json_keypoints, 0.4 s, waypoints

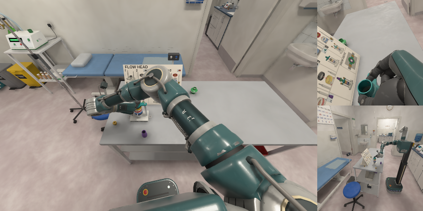R 559 51 1037, 72 -34 -61, -43 -90 0, 14, tips 17 26 124, 16 65 125, 6 45 63, -10 43 56, -22 42 51. Base. Head -10 52. Camera 125 -12 1517, 61 -11 -78, -17 -98 0
{"arm": {"points": [473.1, 91.8, 1109.8, 566.2, 66.4, 1036.5, 551.8, 36.0, 1036.5], "thumb": [16.5, 26.0, 124.2], "index": [16.3, 64.7, 125.3], "middle": [6.5, 44.6, 63.0], "ring": [-9.9, 43.0, 55.8], "little": [-21.9, 42.2, 50.8]}, "base": [0.0, 0.0, 0.000], "head": [-0.174, 0.899]}

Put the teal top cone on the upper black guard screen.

{"arm": {"points": [474.9, 90.5, 1110.9, 564.8, 59.2, 1037.2, 556.3, 41.1, 1037.2], "thumb": [15.9, 42.6, 120.0], "index": [18.1, 47.9, 120.0], "middle": [6.5, 44.7, 62.9], "ring": [-10.0, 43.3, 55.7], "little": [-21.2, 41.4, 51.5]}, "base": [0.0, 0.1, 0.000]}
